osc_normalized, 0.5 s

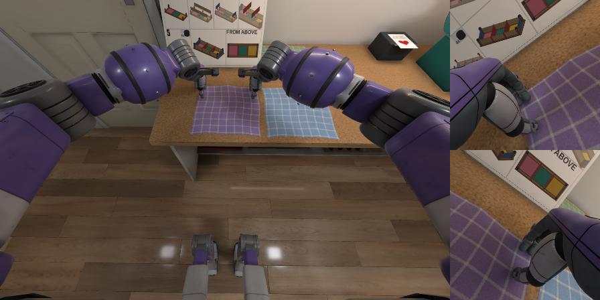R 664 -114 16, 3 0 -100, 100 -2 3, 29, tips 15 26 124, 21 69 126, 4 71 126, -12 68 122. L 671 92 16, 3 0 -100, -100 1 -3, 32, tips 15 -23 125, 21 -70 125, 4 -70 125, -12 -70 122. Base. Head 0 62. Camera 169 0 443, 47 0 -88, 0 -100 0

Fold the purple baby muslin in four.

[0.000, -0.001, 0.011, 0.000, 0.000, 0.000, 0.32, 0.002, -0.036, 0.006, 0.000, 0.008, -0.001, 0.000, 0.000, 0.000, 0.000, 0.021, 0.000, -0.001, 0.000, 0.008, 0.000, 0.000, 0.000, 0.38, 0.000, -0.008, -0.007, 0.000, 0.000, 0.000, 0.000, 0.000, 0.000, 0.000, 0.000, 0.000, 0.000, 0.000, 0.000, 0.000, 0.000]
